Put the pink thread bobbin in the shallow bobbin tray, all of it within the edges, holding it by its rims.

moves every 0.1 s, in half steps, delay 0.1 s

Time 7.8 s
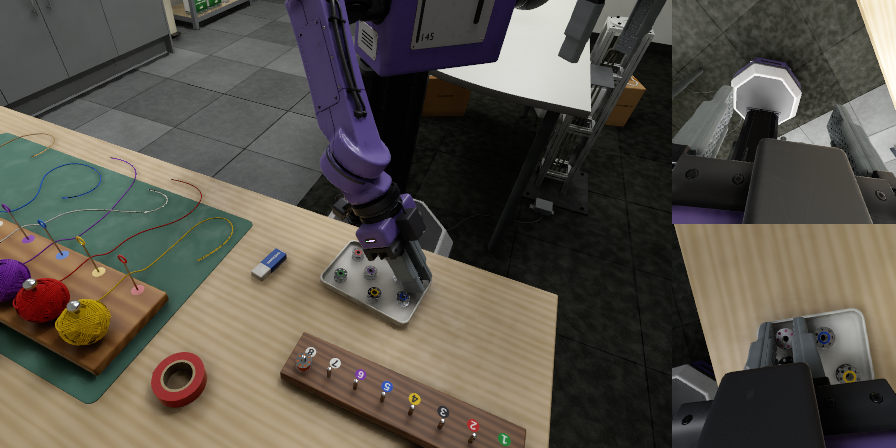C543 R536620345550581468447500415019e488522423 L593550393500600500406500465094e616509473

R501502502500500500510
R501502502500500500505
R500500500
R500492500
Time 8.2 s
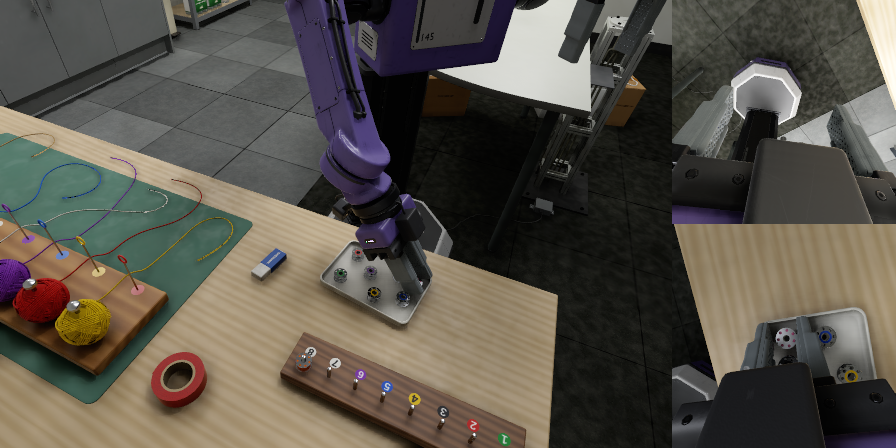C543 R536620345550581468447500416024e488522424 L593550393500600500406500465094e616509473

R500484500
R500468500e512478511
R501454502500500500526
R500436506
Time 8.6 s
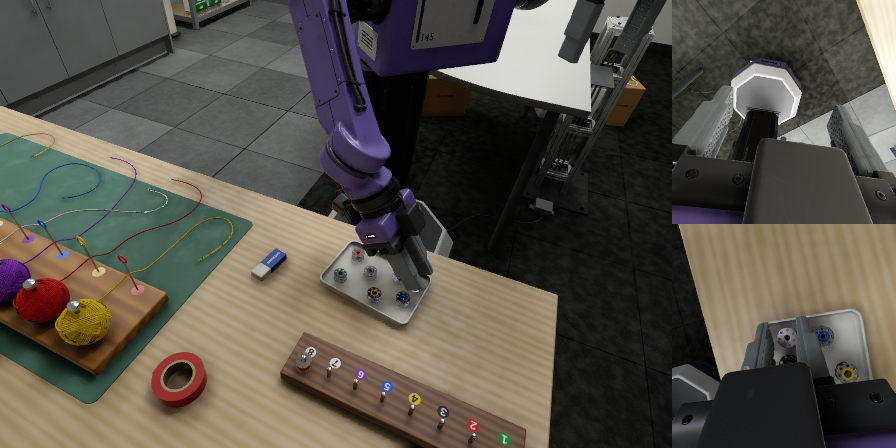C543 R536616345550581468447500416024e489518425 L593550393500600500406500465094e616509473

R498424513500500500540
R496418520500500500540
R496420527502500499540
R496434527502500499540
